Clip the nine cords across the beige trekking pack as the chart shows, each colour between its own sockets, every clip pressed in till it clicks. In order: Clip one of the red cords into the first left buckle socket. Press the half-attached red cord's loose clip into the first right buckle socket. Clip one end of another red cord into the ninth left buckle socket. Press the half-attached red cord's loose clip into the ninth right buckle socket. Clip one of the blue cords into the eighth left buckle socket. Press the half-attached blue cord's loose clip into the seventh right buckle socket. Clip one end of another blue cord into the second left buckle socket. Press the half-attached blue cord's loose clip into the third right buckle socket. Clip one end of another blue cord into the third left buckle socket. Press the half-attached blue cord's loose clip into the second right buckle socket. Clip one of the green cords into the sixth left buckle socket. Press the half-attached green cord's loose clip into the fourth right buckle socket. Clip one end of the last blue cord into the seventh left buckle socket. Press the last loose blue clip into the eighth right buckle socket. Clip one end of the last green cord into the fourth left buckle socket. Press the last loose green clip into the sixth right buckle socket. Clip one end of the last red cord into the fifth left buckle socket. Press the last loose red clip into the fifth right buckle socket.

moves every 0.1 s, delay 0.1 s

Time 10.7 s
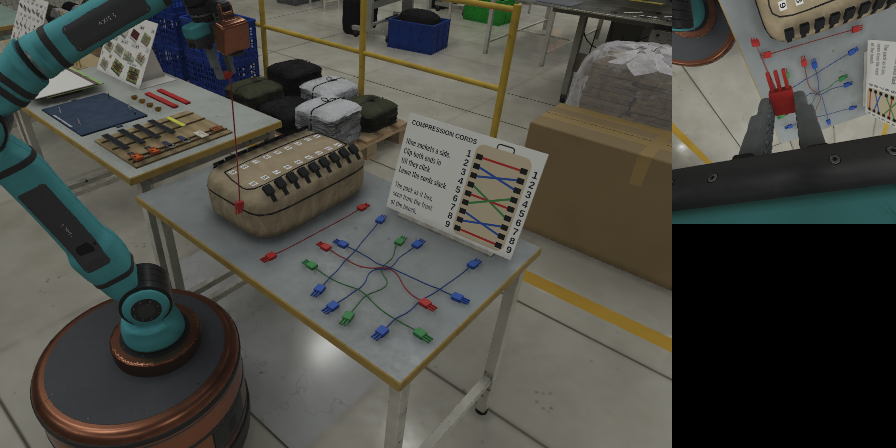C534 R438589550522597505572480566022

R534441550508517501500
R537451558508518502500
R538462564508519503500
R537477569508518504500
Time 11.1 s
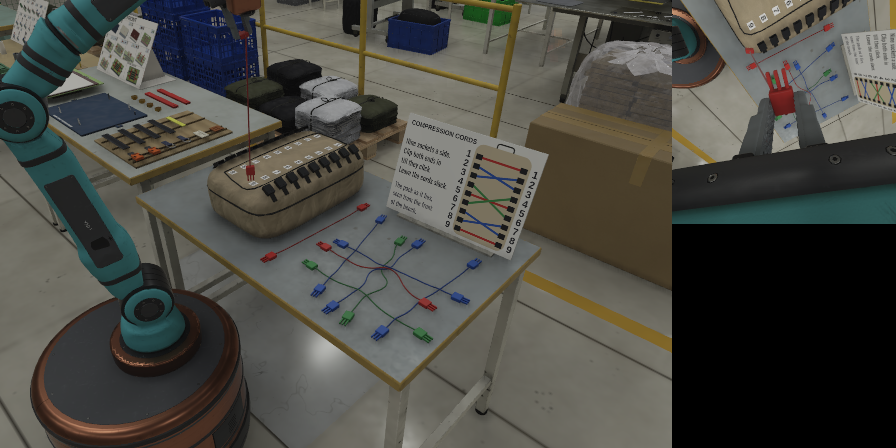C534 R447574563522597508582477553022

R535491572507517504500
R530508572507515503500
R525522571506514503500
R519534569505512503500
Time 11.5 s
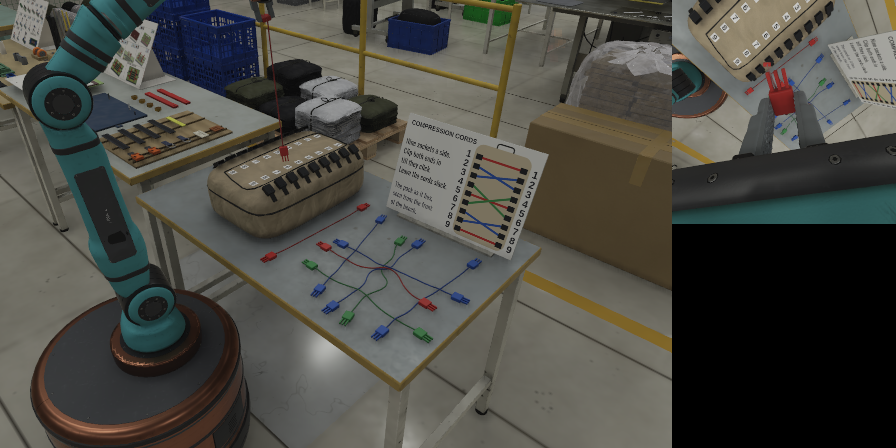C534 R459573587520597511591477534022

R515540568504511504500
R510539568502509506500
R505535569501508507500
R498525570499507508500
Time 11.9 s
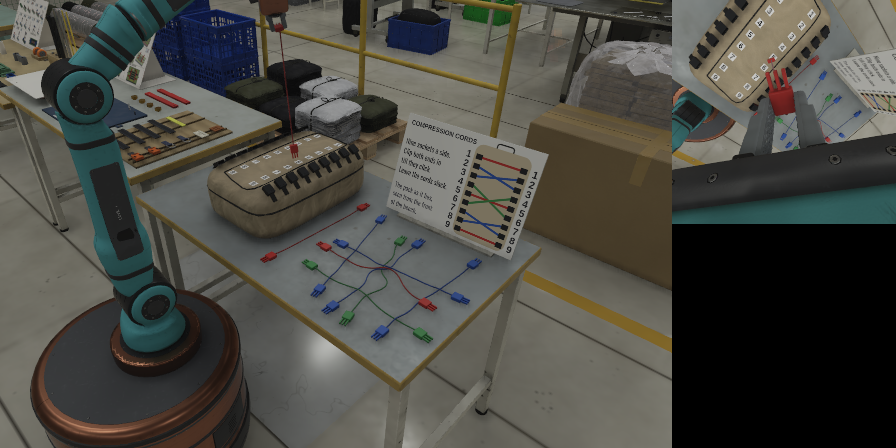C534 R463585608516598512596481523022

R492517568497505508500
R494516561494502507500
R501521552492497504500
R514534542490491499500
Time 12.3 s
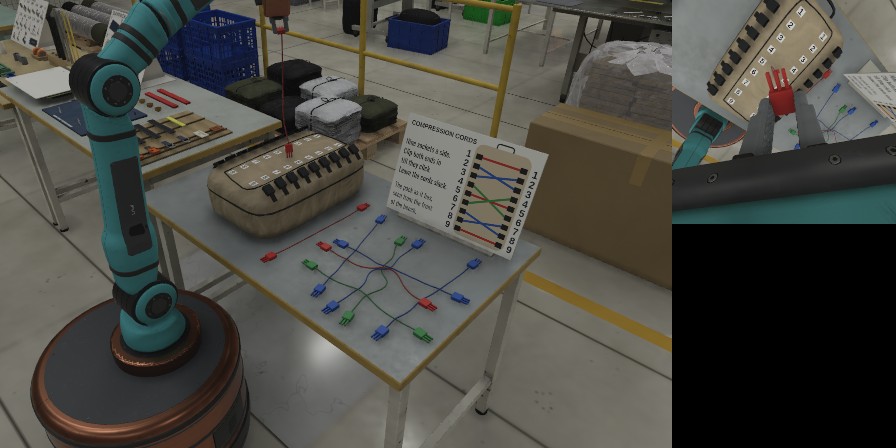C534 R461590626510599507597489520022

R525547533488486495500
R533561525485481491500
R539571518482477489500
R540580513480475488500
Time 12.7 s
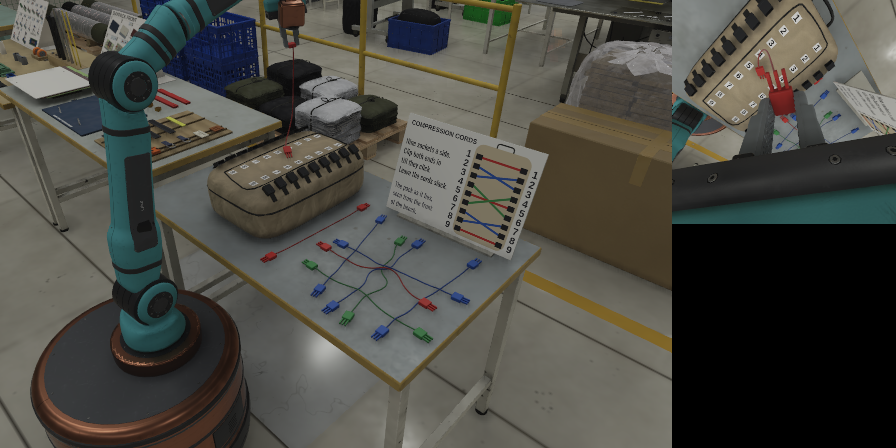C534 R469605637514599496593488536022

R539585511478474488500
R534589512477476489500
R527590514476478491500
R518588518478482493500
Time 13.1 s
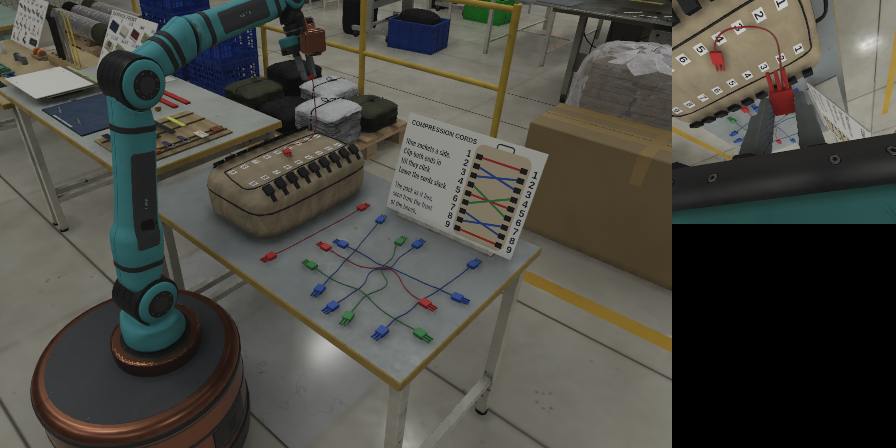C534 R481631641529593479578489561022

R510584522481487494500
R502577525486492496500
R497568526491497497500
R492556524
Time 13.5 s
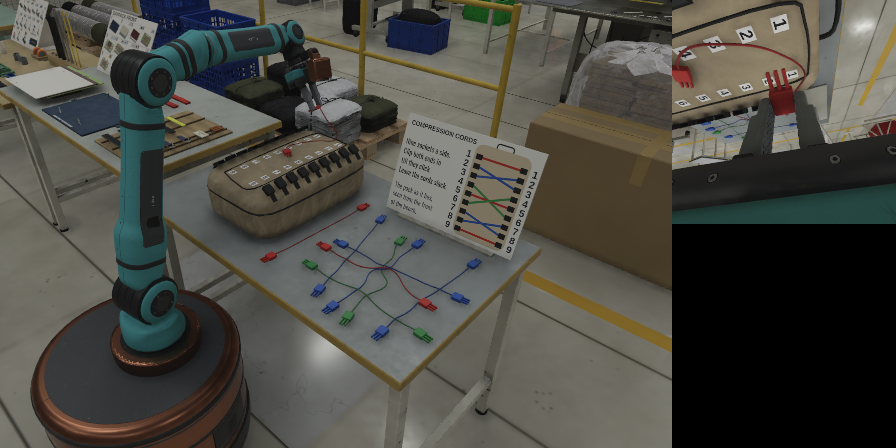C534 R484657648538586465569498572022

R490544520
R491528513
hold
R497505503
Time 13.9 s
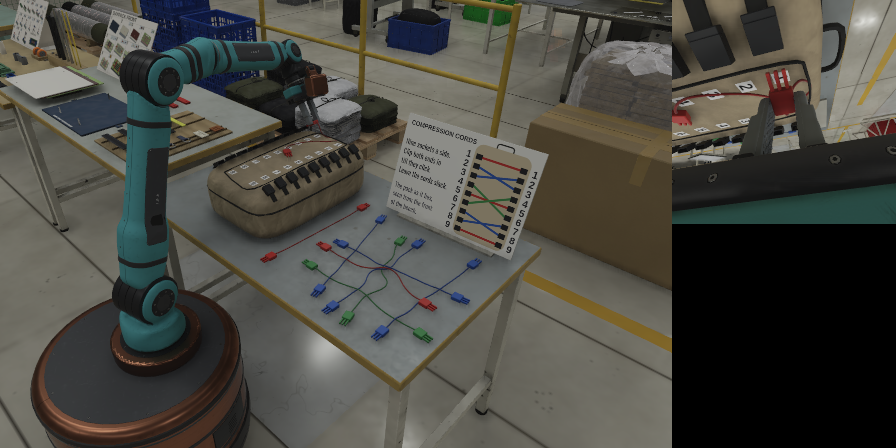C534 R481671655539584463569500573022

hold
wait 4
R500498498
R500498497
hold
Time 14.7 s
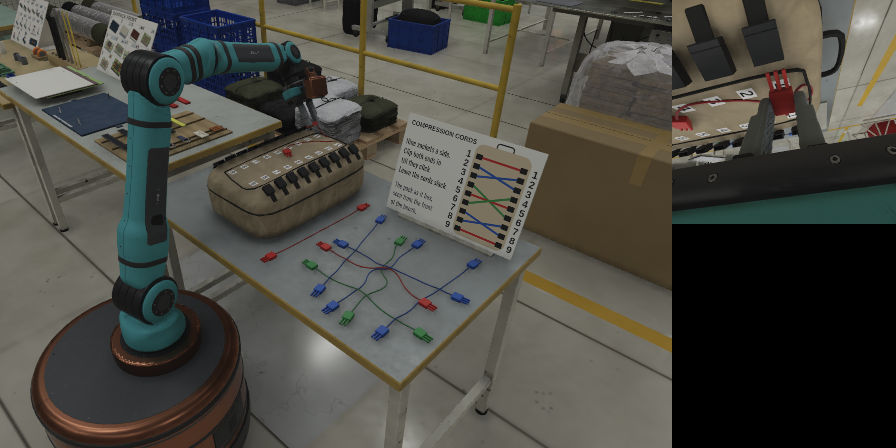C534 R481672655539584463569500573022

hold
hold
R496501500500500501500
R493503503
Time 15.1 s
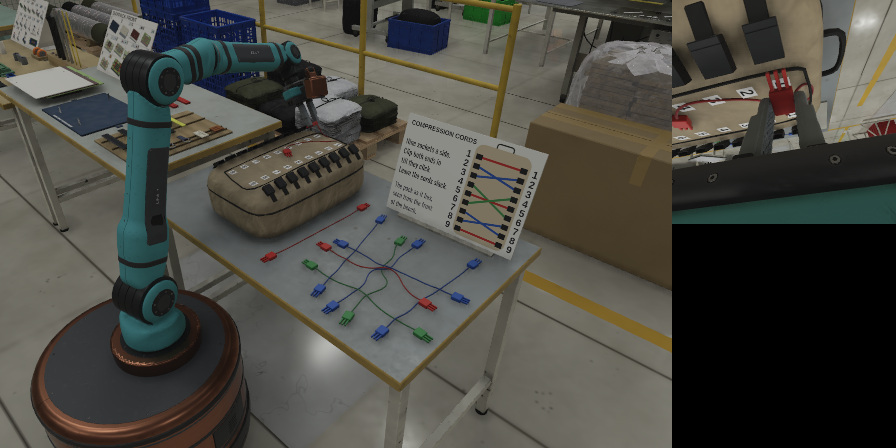C534 R481672655539584463569500573022

R491505505501499501500
R491506506
R491506506501500501500
R491505506
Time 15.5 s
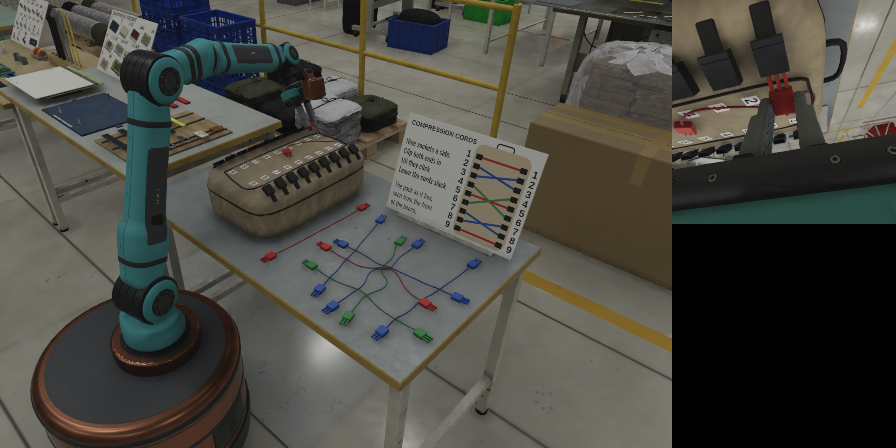C534 R479673656539585464568500573022

R491506506
R492506506
R494504504
hold
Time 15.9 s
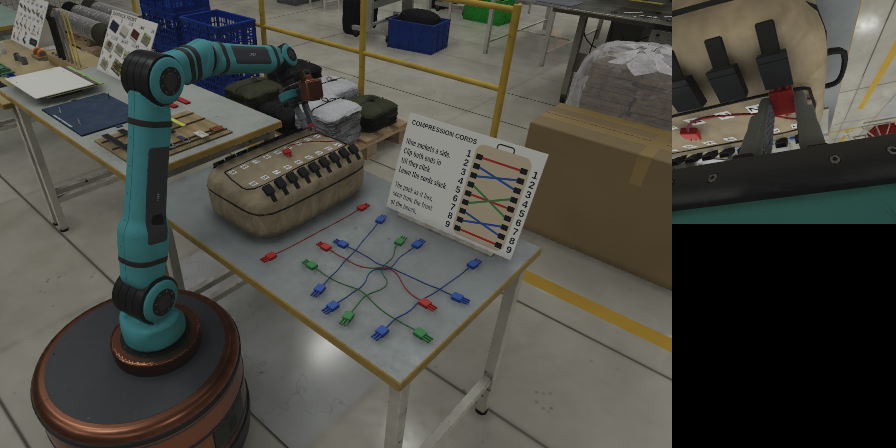C534 R477675658538585464569500573022

hold
hold
R498501500501500501512
hold
hold
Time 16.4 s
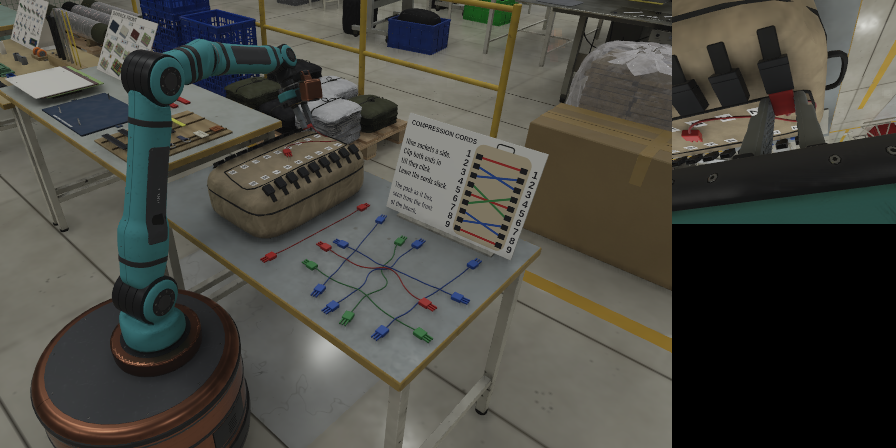C534 R476676659538585464569500573034

R499498498500500500500
R498490499
R495476501
R490459496503502501500
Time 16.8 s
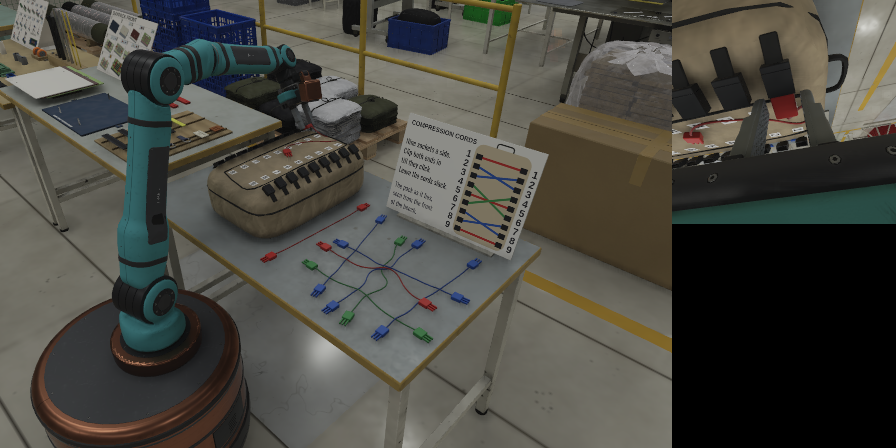C534 R476675659538585464569500573034

R485447485507506503500
R482444468512510506500
R481452452516514508500
R480469440519517511500
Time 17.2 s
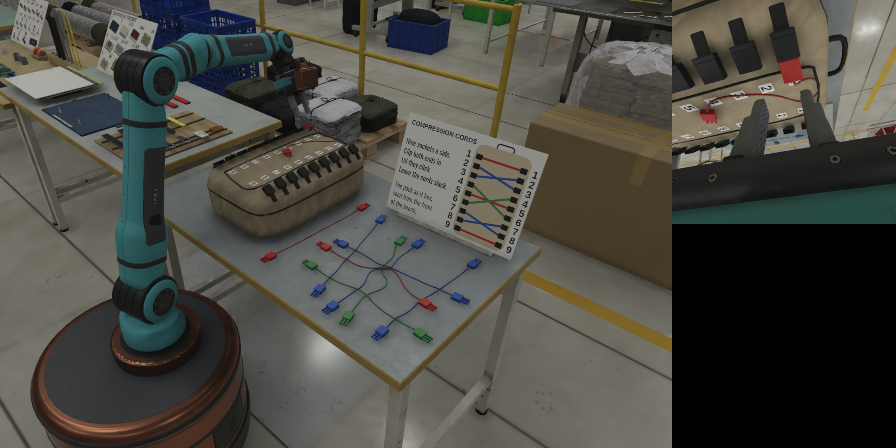C534 R472662656534588467572498569034

R479491434520519512500
R479513432519520513500
R479529434518520514500
R482535441515518513500
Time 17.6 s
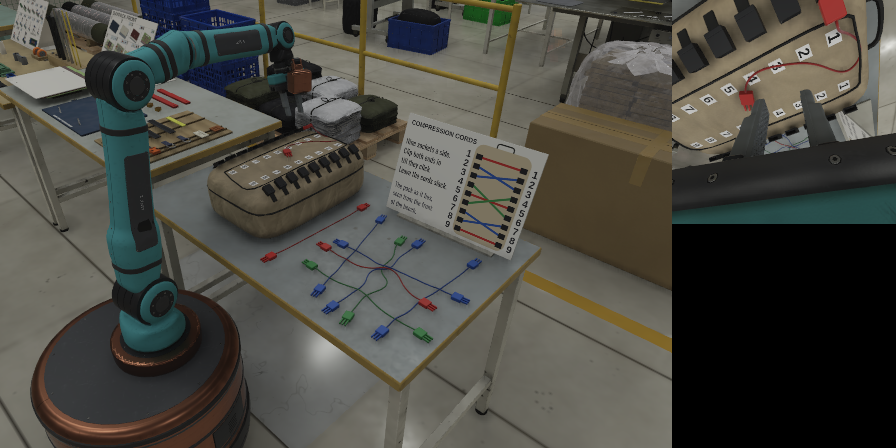C534 R467657637518596481584495554034

R485534452512514511500
R489526466508510508500
hold
R496506490502503502500
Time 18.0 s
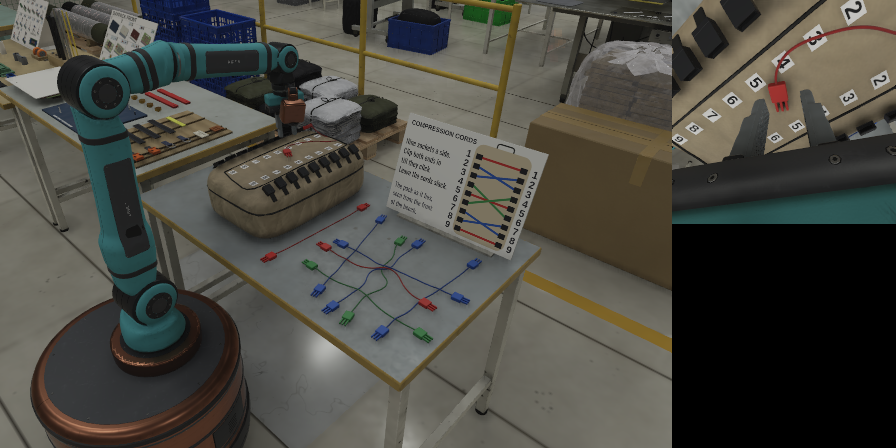C534 R462668621503600493592499539034

hold
hold
hold
hold
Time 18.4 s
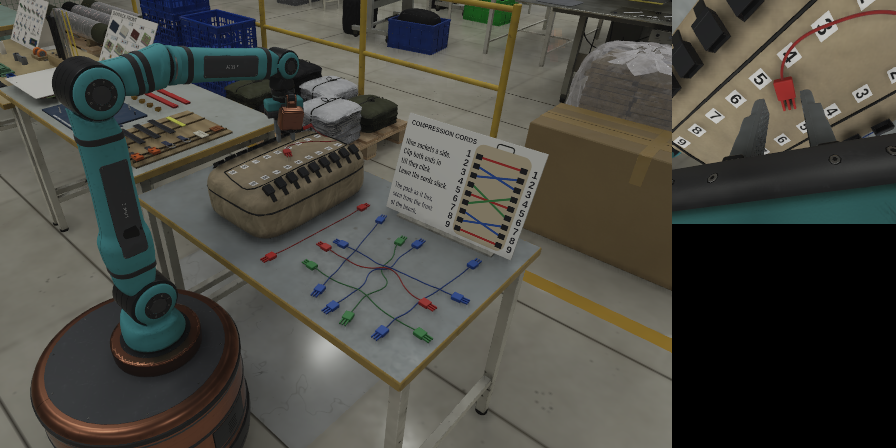C534 R461669619501600495593500536034

R500509499
R500520499
R500528499
R500529499
R500520499
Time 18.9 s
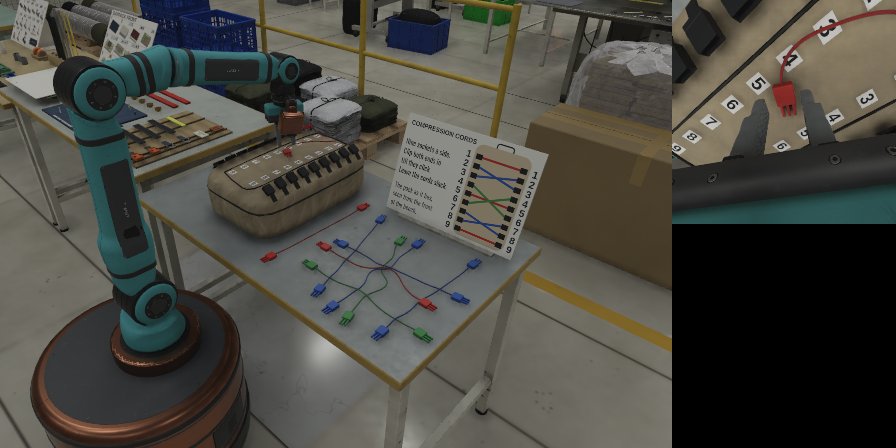C534 R461675619501600495593501536034

R499511499
hold
hold
hold
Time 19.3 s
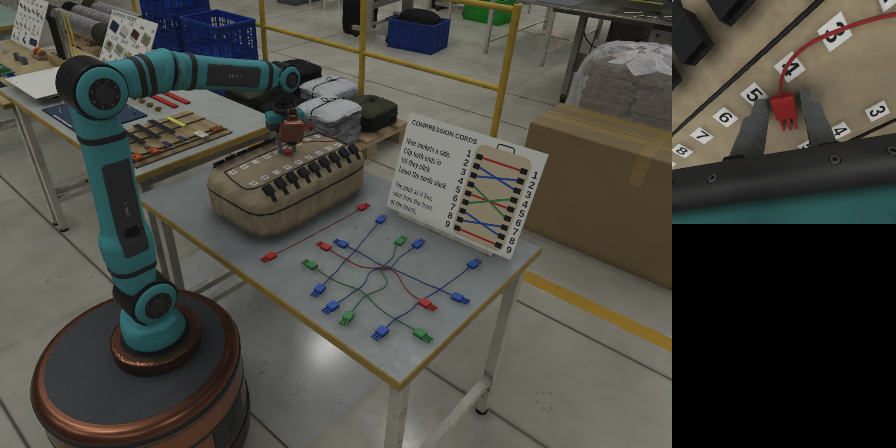C534 R461679619501600495593501536034

hold
hold
R500499499500501500466
hold
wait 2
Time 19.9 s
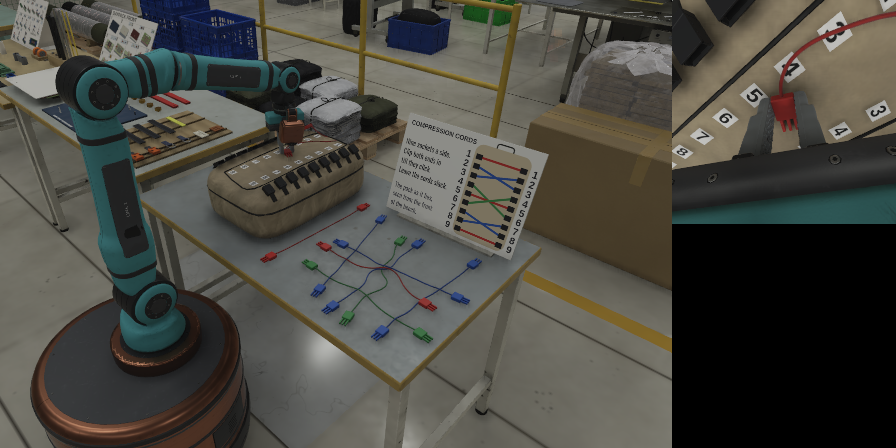C534 R461680619501600495593501535022

R503493501502499501500
R509482503503497502500
R521475508506493505500
R535473513510489509500
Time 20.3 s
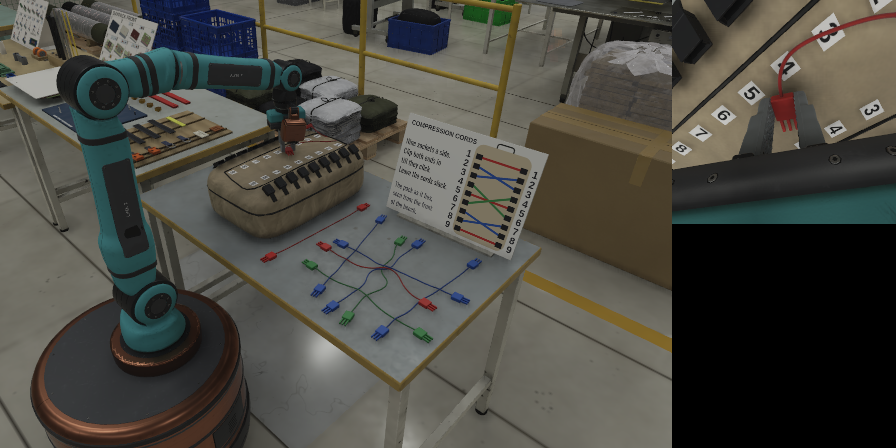C534 R463677619500600497593501537022

R548478518514485512500
R557484521517482514500
R561487523519481514500
R563489523521481513500
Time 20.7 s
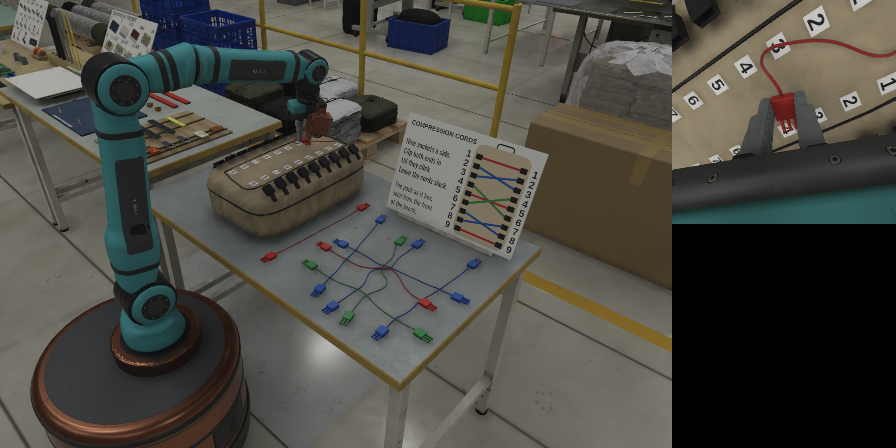C534 R479670626485598511584507554022

R562491522521482512500
R561494519521483511500
R552500513517486509500
R539509503512491506500
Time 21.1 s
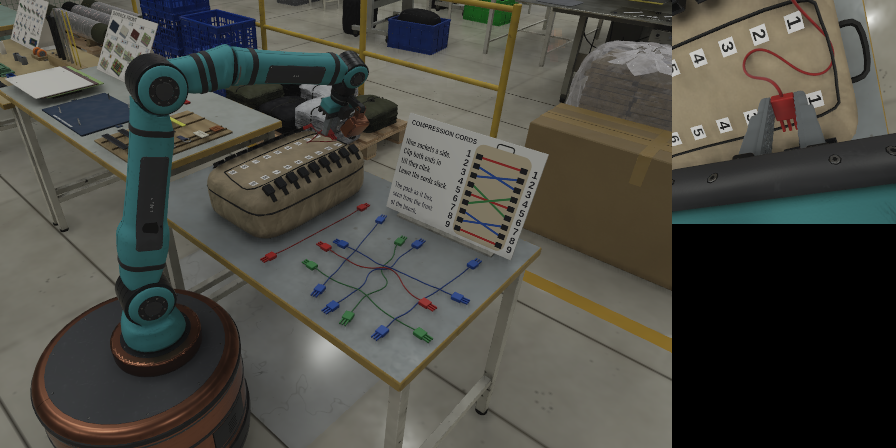C534 R496668632470592525573504568022

R524512497
R512509495
hold
hold
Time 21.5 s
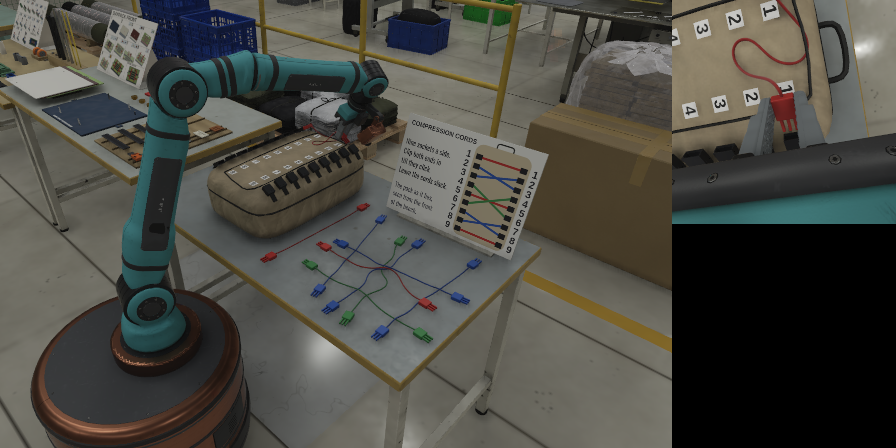C534 R504671632465589531569502573022

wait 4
R499499500
hold
R498500500
hold
hold
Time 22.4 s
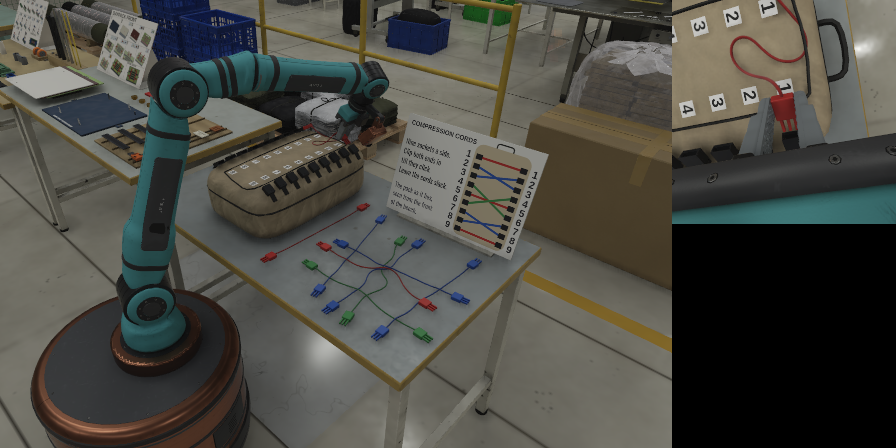C534 R504672632465589531569502573022

hold
R502500497500499499500
R505503494500499498500
R507505492
R508506491501500498500
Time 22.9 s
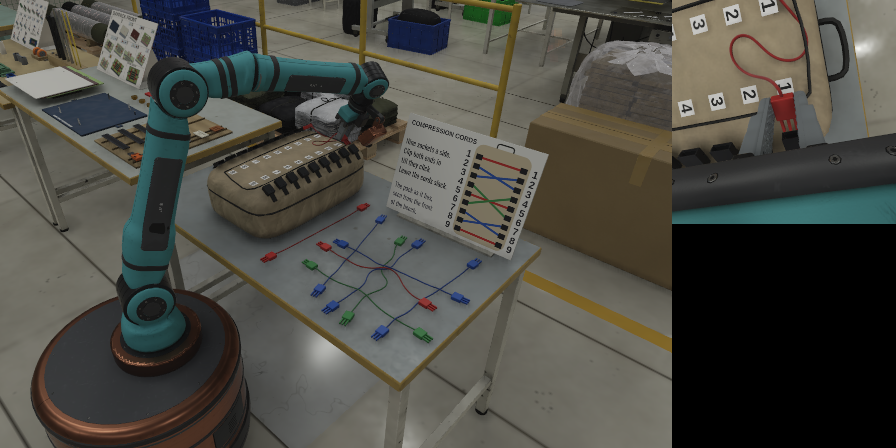C534 R505672632466589530568501573022

R508505492
R507505492
R507506492
R507505492
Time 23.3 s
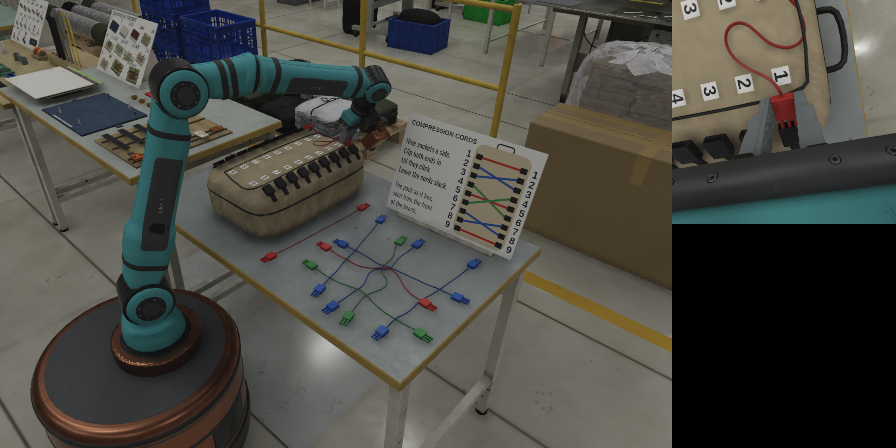C534 R508675629467589531568500573022

R505504493
hold
hold
hold
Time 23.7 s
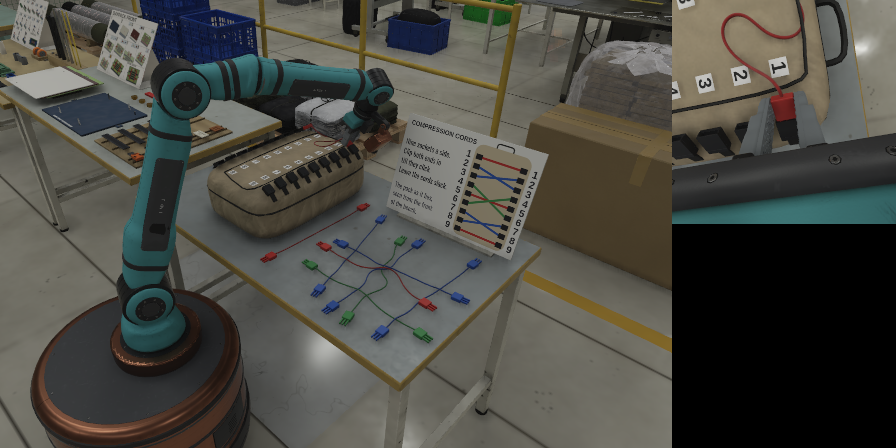C534 R509676628466589532568499573022

R502501497499500499512
hold
hold
hold
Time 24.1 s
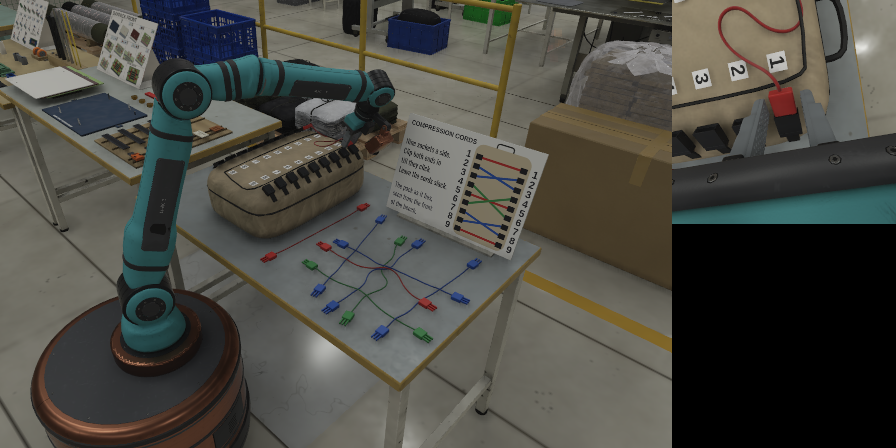C534 R510676627467589531568500573034

R499489496
R502473490
R501468473498500497500
R496477450494500493500
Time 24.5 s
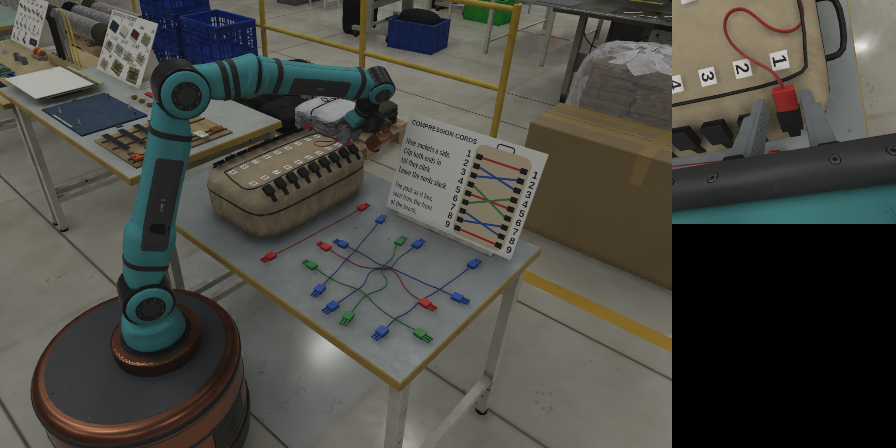C534 R510672626467589531568500573034

R490495429490500490500
R485509416488500488500
R482518411487500487500
R481523409486500486500
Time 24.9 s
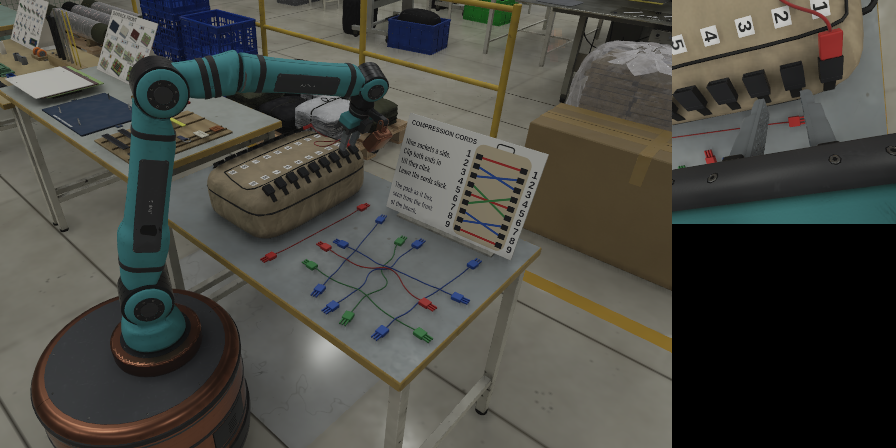C534 R508671606477594523568499573034

R480527410486500486500
R480531411487500487500
R480537414488500489500
R481543417490500490500
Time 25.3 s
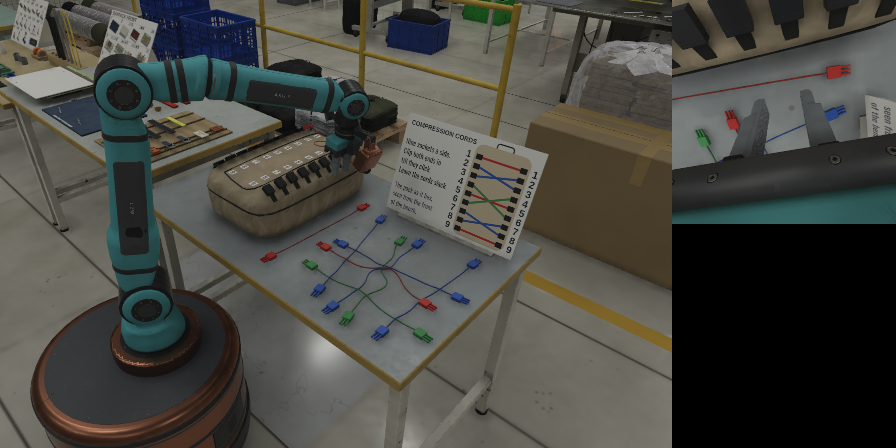C534 R502679578490599510568499573034

R481550422491500492500
R482556426493500494500
R483557436495500496500
R486552447
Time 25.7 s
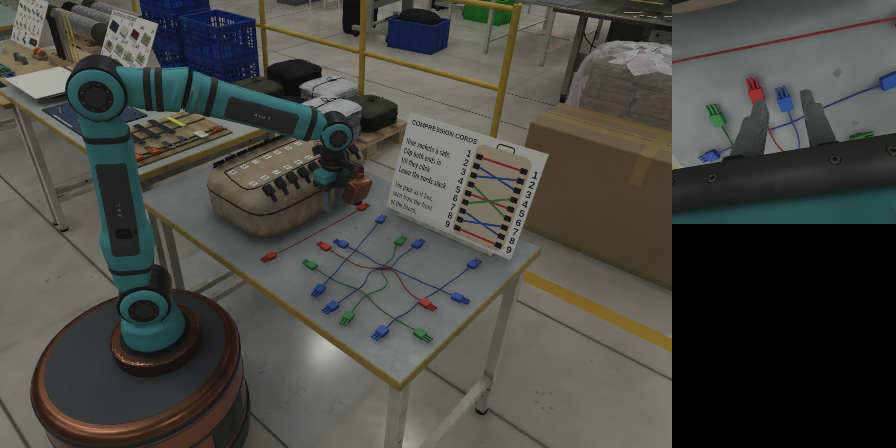C534 R497694555498600502568500573034

R489540463498500498500
R493524478
hold
hold
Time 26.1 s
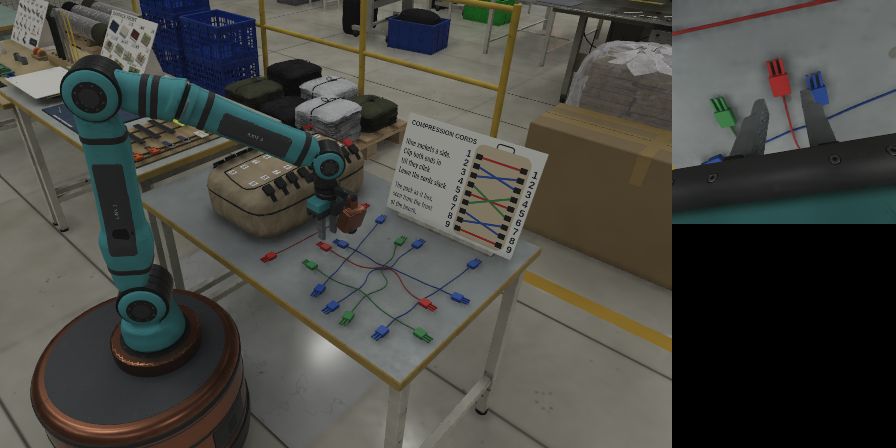C534 R494707543500600500568500573034

hold
hold
hold
R499509500
R499520500
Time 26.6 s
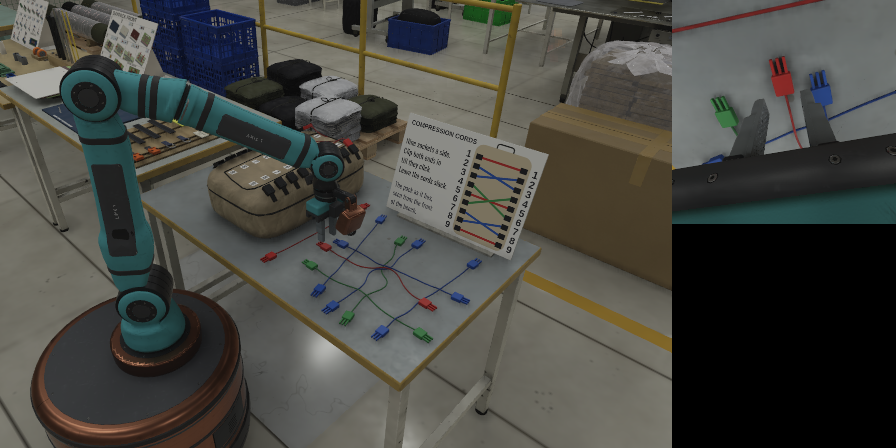C534 R494707543500600500568500573034

R499528500500501500500
R499529500
R499521500
hold
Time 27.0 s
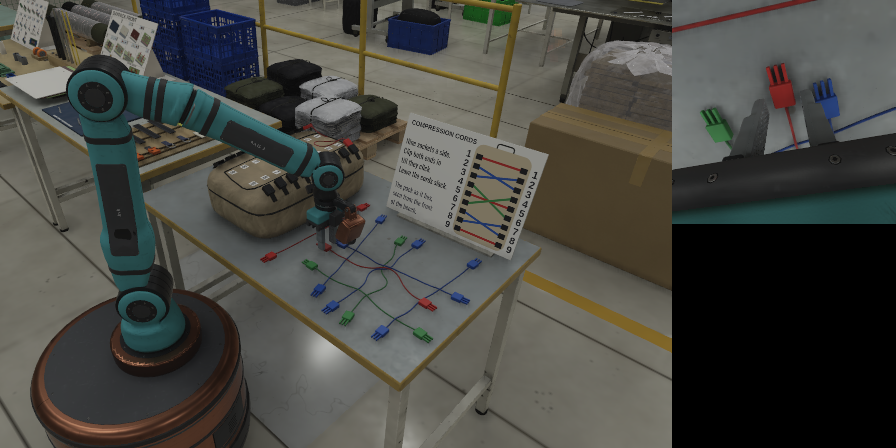C534 R494716543500600500569500572034

R499504500
hold
hold
R499499500
